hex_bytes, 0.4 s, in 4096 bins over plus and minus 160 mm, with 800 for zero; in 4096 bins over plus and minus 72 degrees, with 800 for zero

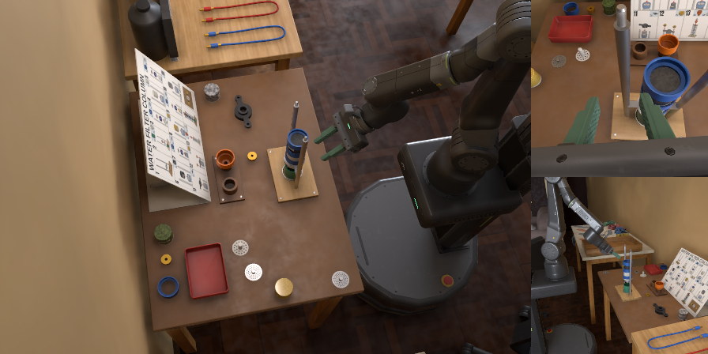R 194 1241 679, -70 68 -22, -30 0 95, 45. Base. Camera 1499, 3 90 43, 100 -3 0

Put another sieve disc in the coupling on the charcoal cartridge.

7FE445A888A07FD77698C800800800
